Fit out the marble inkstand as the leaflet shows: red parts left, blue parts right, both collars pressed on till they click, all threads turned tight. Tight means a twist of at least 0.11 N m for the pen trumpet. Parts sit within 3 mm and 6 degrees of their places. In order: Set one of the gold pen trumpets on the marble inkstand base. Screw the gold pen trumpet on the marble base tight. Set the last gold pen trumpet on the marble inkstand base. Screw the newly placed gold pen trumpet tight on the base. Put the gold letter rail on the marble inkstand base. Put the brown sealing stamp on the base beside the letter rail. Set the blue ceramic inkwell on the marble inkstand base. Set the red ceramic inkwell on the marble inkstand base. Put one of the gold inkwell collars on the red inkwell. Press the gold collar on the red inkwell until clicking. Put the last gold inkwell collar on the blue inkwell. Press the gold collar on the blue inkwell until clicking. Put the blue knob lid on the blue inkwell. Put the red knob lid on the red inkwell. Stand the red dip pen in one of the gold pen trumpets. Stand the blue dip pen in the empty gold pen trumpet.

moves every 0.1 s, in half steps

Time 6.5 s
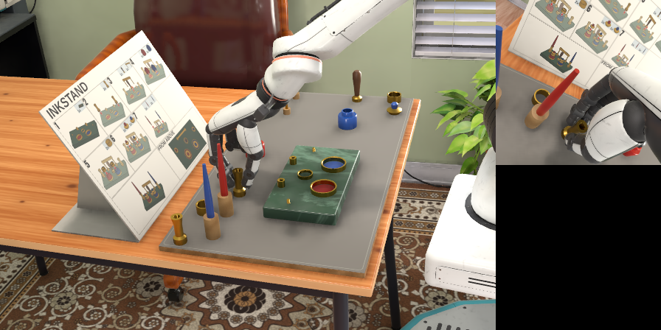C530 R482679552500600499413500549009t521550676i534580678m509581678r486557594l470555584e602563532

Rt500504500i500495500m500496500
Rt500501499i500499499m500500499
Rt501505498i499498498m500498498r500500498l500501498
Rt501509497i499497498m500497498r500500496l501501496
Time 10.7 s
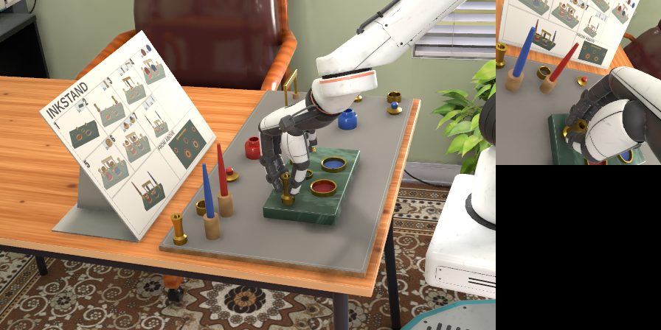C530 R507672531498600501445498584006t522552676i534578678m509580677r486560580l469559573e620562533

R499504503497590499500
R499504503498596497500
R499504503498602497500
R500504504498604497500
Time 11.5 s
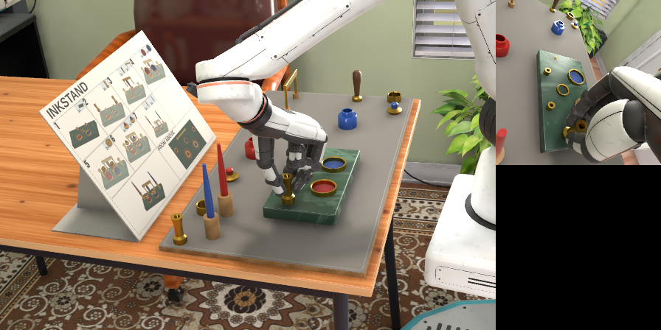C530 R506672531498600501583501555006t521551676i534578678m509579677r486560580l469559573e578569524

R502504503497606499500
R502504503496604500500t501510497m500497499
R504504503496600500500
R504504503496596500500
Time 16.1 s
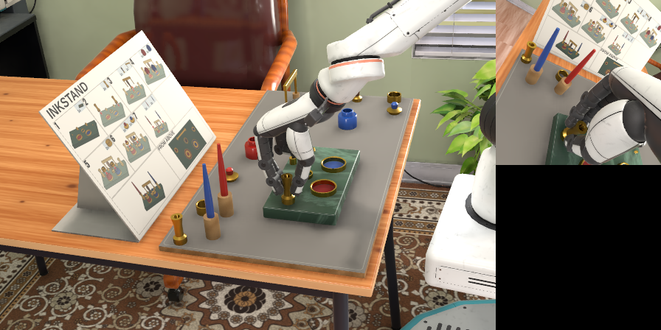C530 R506672531499600500417499557008t522547677i534577679m509577679r486557594l470555585e628563533

Rt500508498l501501496
R502502499500504500500i499496498m500497498r500500496
R500502500500522500500t500505499r500500496l501501496
R501502502500546500500r500500496
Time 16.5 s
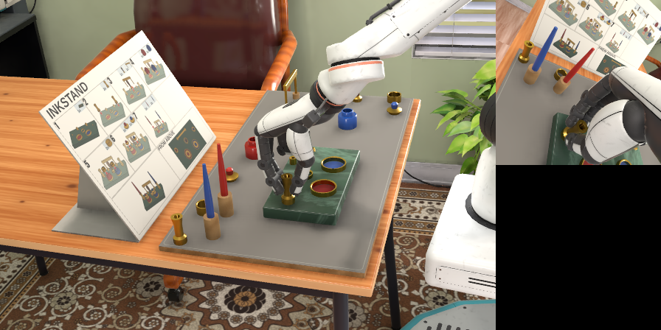C530 R506672531499600500422499562007t521549676i534577678m509578678r486557589l470556580e626563533

R500502500500566500500t501506499r500500496l500501497
R500504500499580498500t502507498m499496498r499501496l500501497
R500504500499590498500t502508498i499495499m499495498r499501496l500501497
R500502500499598498500r500501496l500501497
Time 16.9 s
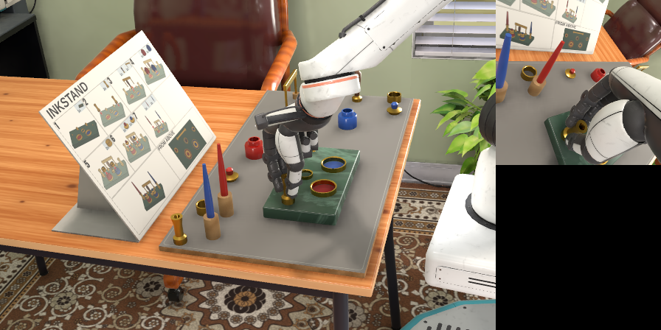C530 R506672531498600499469500595006t521550676i534577678m509578677r486558584l470558576e610562530

R500502500501602497500r500501497l500501497
R498504501500604496500t502508498i499495498
R498504501498606497500r499502498l500501498
R500504500499608498500
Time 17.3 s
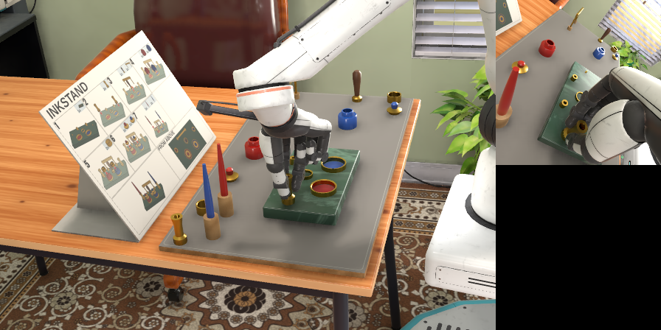C530 R506672531498600500546501589006t521550676i534576678m509578678r486559581l469559573e587566524

R498504501499606498500
R498504501497606499500r500502499
R498502501496606500500
R498502501496606500500
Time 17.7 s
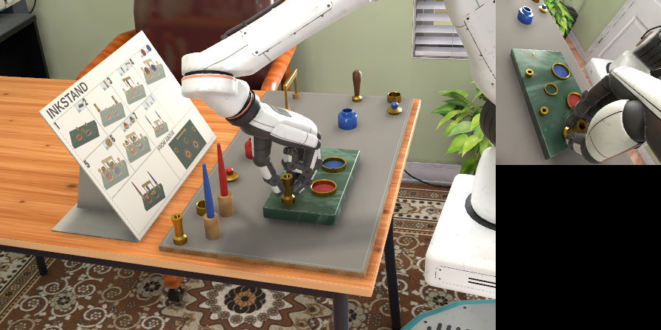C530 R506672531499600501596501528006t521550676i534577678m509578678r486561579l469560572e572572526

R499502503496602500500
R499502503496596500500
R501502502497584502500
R501502502497566502500
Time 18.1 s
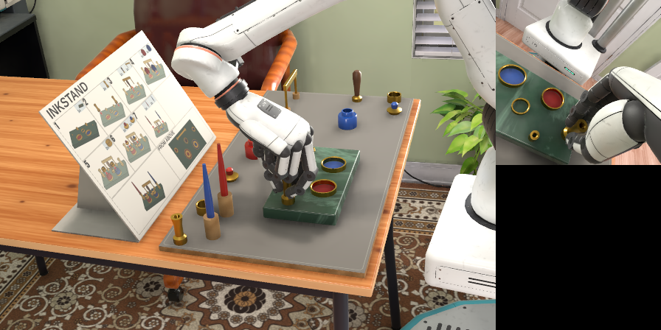C530 R506672531500600501590500457005t521551676i534577678m509578678r486561579l469560572e569573534

R501502502497536502500
hold
R500502500499500503500
hold
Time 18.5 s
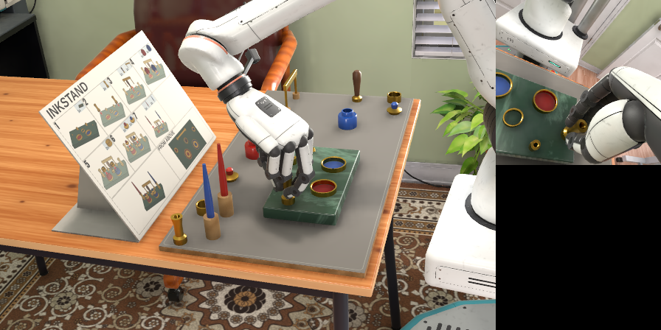C530 R506672531500600500582500443005t521551676i534577678m509578678r486561579l469560572e571572535

hold
Rt502505498i499495498m500497498
Rt501502500i499498500m500499500
Rt500499500i500501500m500501500
R500502500500496500500t500499500i500501500m500501500
R500502500500472500500t500498500i500502500m500502500
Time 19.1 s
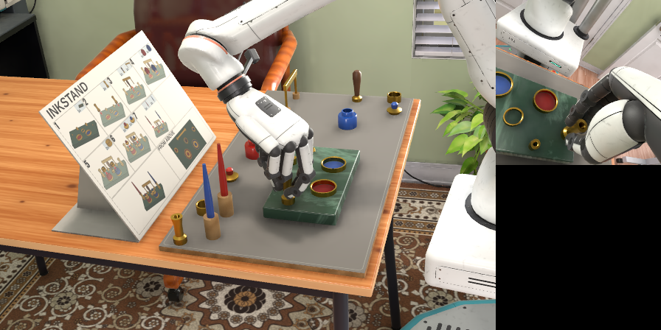C530 R506672531500600500584500446009t521549676i535579678m509579678r486561579l469560572e571572535

R500502500499446503500t500497500i500502500m500502500
R500502500501424502500t500494500i500508500m500508500r500499502l500499502
R501502502502412499500t500496500i500511500
R502502499502400499500t500499500i499508499r500497508l501497507
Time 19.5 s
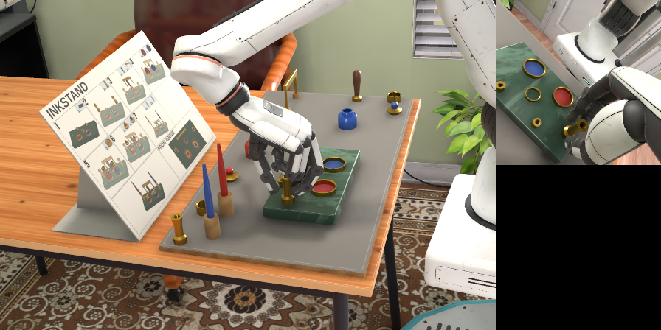C530 R506672531499600499600501503022t521544676i534588679m509587678r486560581l468559574e569573530

R502502499502394499500i499502499r500498505l502496506
R502500499503392501500i499498500r500496506l501498507
R503500501503394501500r500497505l501499505
R503500501503394501500l500501504
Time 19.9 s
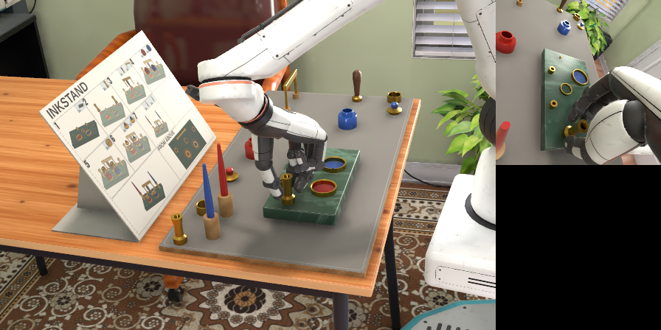C530 R506673531499600498567502575021t521545676i533588678m509588678r486555590l470555582e579569524

R503500501503392501500r500500503l501500503
R503500501503392501500r500501502
R503498501503396501500r500501502
R503498501503398501500r500501502
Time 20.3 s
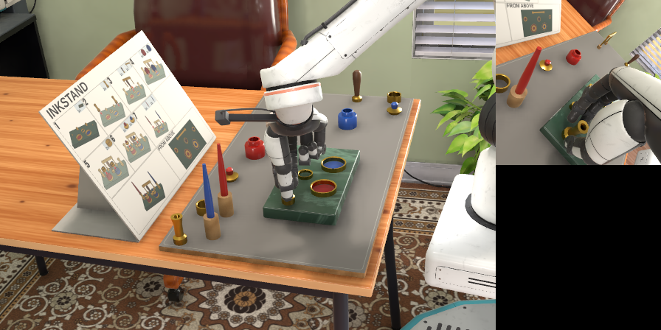C530 R506673531500600499492501600021t521545676i533588678m509588678r486556593l470556584e598563526

R503500501501400502500
R503500501499406503500
R503500501499414503500
R503500501500426504500
